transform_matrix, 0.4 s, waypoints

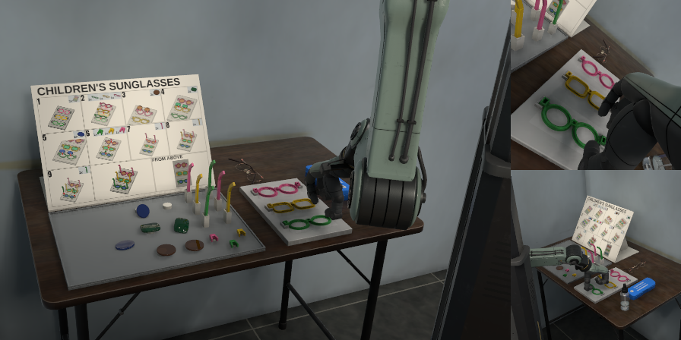R 226 -324 42, 0 0 -100, 68 -73 0, 28, tips 22 24 128, 22 89 130, 8 52 89, -13 48 79. Base. Camera 8 897 722, 27 -86 -43, -94 -33 6
matrix: 0.729 0.685 -0.003 0.226 0.685 -0.729 -0.004 -0.324 -0.005 0.000 -1.000 0.042; gripper: 0.028; thumb: 0.022 0.024 0.128; index: 0.022 0.089 0.130; middle: 0.008 0.052 0.089; ring: -0.013 0.048 0.079
base: 0.000 0.000 0.000

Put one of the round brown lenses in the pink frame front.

matrix: 0.757 0.654 -0.004 0.281 0.654 -0.757 -0.009 -0.319 -0.009 0.004 -1.000 0.107; thumb: 0.022 0.023 0.128; index: 0.022 0.090 0.130; middle: 0.008 0.052 0.088; ring: -0.013 0.049 0.079
